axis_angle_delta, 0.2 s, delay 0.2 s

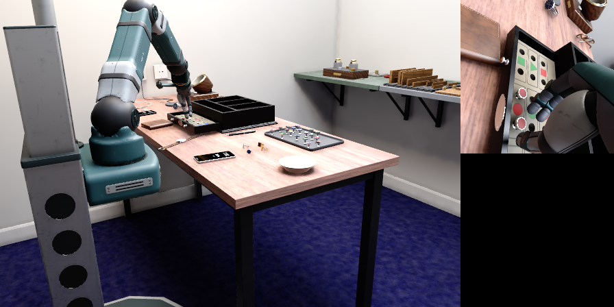R 423 530 66, 9 -9 -99, 43 90 -4, 26, tips 15 26 125, 21 67 126, 4 67 126. Base. Camera -80 -1011 419, 39 87 -31, 91 -42 -3

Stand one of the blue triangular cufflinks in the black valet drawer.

position: 2.1 -8.4 0.6; rotation: -0.10 -0.60 -0.79 4.1; gripper: 2.7; thumb: 0.0 -0.1 0.0; index: 0.0 0.0 0.0; middle: 0.0 0.0 0.0
base: 0.0 0.0 0.0
